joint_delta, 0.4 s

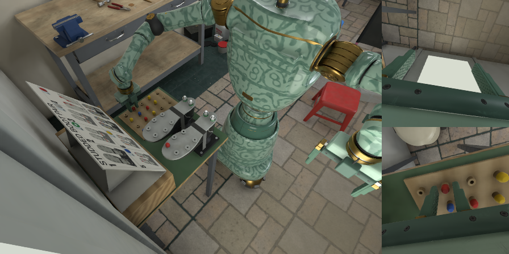R joints 77 52 -81 78 106 -93 -39, 548 -376 25, 0 0 -100, -100 -5 0, 28. L joints 151 77 -122 111 153 -129 80, 407 412 307, 0 0 -100, 0 100 0, 110. Torso joints 268. Base. Camera 804 332 830, -38 -43 -82, -73 69 -2

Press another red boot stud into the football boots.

R500500500500500500500472
